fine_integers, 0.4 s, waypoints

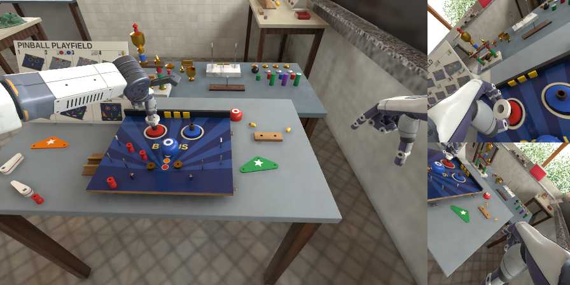R 383 -445 1007, 0 0 -100, 99 10 0, 72, tips 15 -12 123, 15 106 123, 6 43 75, -10 40 66, -21 39 59. L 719 59 908, 0 1 -100, -100 -1 0, 39, tips 15 -19 124, 24 -73 125, 6 -73 125, -10 -43 56, -22 -42 51. Base. Head -13 44. Camera 130 -18 1333, 70 -16 -70, -22 -98 0
38250,-44528,100732,-21049,-23298,-48,7209,1479,-1242,12270,1486,10605,12333,590,4329,7452,-978,4022,6630,-2109,3931,5947,71903,5873,90828,-22315,22046,135,3886,1493,-1883,12435,2367,-7287,12535,576,-7252,12530,-1028,-4271,5577,-2199,-4229,5069,0,0,0,-2210,7687

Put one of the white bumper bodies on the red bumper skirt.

38254,-44531,100727,-21049,-23296,-48,7180,1463,-1267,12336,1509,10652,12335,592,4328,7441,-974,4037,6611,-2051,3921,5960,72144,5954,90729,-22333,22059,-56,2430,1599,-3311,12188,2259,-6400,12374,578,-6708,12313,-1051,-4300,5569,-2159,-4227,5057,-1,-4,-4,-2210,7687
